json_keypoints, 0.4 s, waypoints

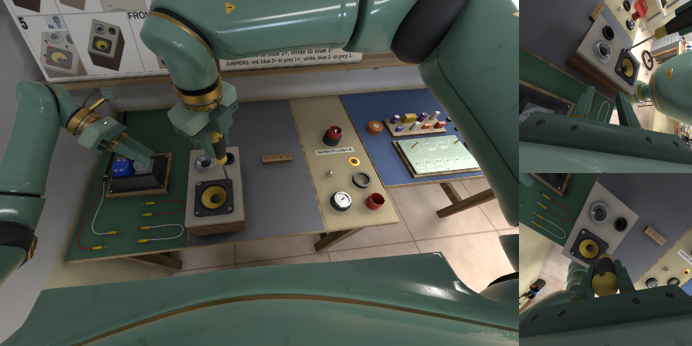R 390 63 274, 0 0 -100, 75 -66 0, 31. L 445 267 186, -25 -70 -67, -83 -20 52, 40. Base. Head -5 59. Camera 126 -6 597, 51 -4 -86, -9 -100 0
{"right": {"points": [390.0, 62.7, 394.4, 371.2, 79.5, 274.3, 409.7, 45.7, 274.5]}, "left": {"points": [474.9, 351.4, 265.9, 420.2, 261.2, 201.5, 469.8, 272.9, 170.5]}, "base": [0.0, 0.0, 0.000], "head": [-0.085, 1.036]}

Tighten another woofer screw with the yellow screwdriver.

{"right": {"points": [390.0, 63.0, 407.7, 381.8, 69.0, 287.7, 398.6, 56.9, 287.7]}, "left": {"points": [474.8, 351.4, 265.9, 420.1, 261.2, 201.3, 469.8, 272.9, 170.5]}, "base": [0.1, 0.2, 0.000]}
